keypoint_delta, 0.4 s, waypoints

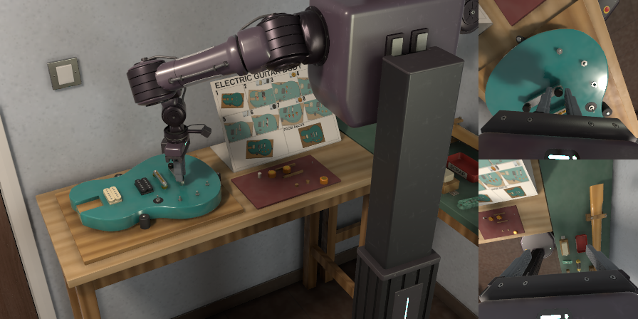R 487 636 1672, 0 100 0, 93 0 37, 110. L -206 944 1459, 0 100 0, -15 0 -99, 25. Base. Camera 1045, -2 52 85, 100 3 0

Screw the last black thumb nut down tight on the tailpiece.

R500500500 L501500500537500510463501487 B500500500
